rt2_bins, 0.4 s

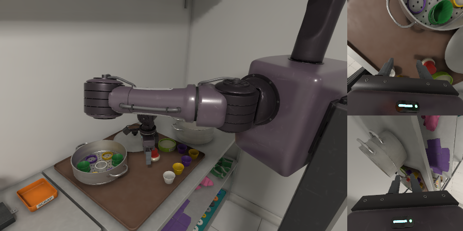R 358 -280 151, 62 58 -53, -71 12 -70, 28. L 446 246 104, 0 0 -100, 94 -35 0, 63. Base. Camera -195 572 676, 73 -51 -45, -55 -83 6

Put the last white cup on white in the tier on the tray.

0 128 128 128 128 128 128 191 73 88 103 129 128 118 108 128 128 128
